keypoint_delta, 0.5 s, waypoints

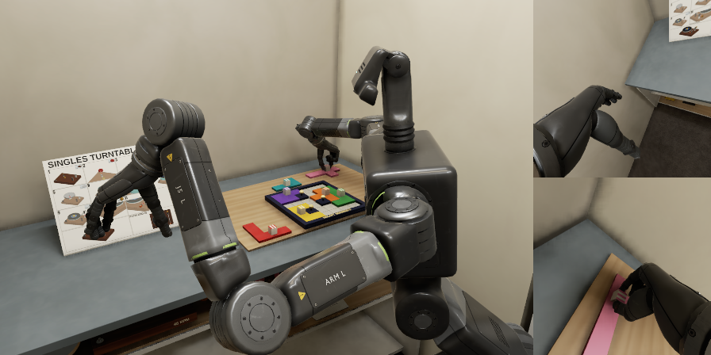R 238 643 1687, 0 100 0, 88 0 48, 8, tips 15 30 124, 16 62 125, 6 43 72, -10 40 64, -21 39 58. L -244 349 640, 0 100 0, 99 0 -17, 96, tips 15 12 123, 21 -106 124, 4 -106 125, -13 -107 122, -28 -104 102. Base. Camera 680, -1 38 93, 100 4 0

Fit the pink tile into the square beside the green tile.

R499454494508500504493500497t501513496i502487496m500500495r500500495l501500496 L500500500500499500500499500 B500501500
